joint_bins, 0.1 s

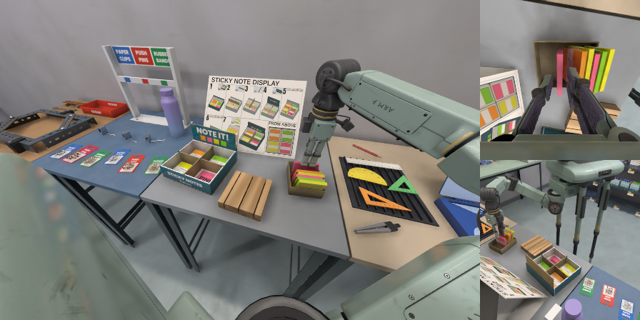R joints 41 115 -77 97 -63 99 124, 692 106 108, 0 0 -100, -90 -44 0, 24. Torso joints 603. Base. Camera 225 50 443, 62 45 -64, 58 -81 0

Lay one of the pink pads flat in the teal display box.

128 127 127 130 127 126 129 16 128 128 128 128
